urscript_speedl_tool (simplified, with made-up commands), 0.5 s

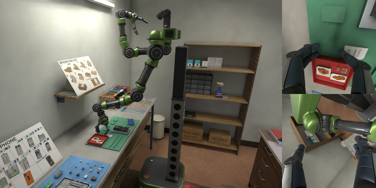R 4 -68 1811, 66 71 25, -62 70 -35, 126, tips 0 -75 146, 12 74 147, -12 74 147. L -326 812 1366, -17 98 5, 94 18 -28, 49, tips 0 33 146, 12 -33 147, -12 -33 147. Base. Camera 1694, 1 31 95, 100 -2 0

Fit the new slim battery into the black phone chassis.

right: speedl(in_tool([0.000, 0.000, 0.000, 0.00, 0.00, 0.00]), a=5)
right: rq_move(0)
right: set_thumb([0.000, 0.000, 0.000])
right: set_index([0.000, 0.000, 0.000])
right: set_middle([0.000, 0.000, 0.000])
left: speedl(in_tool([0.000, 0.046, -0.008, 0.00, 0.00, 0.00]), a=5)
left: rq_move(153)
left: set_thumb([0.000, 0.000, 0.000])
left: set_index([0.000, 0.000, 0.000])
left: set_middle([0.000, 0.000, 0.000])
set_base([0.000, 0.000, 0.000])
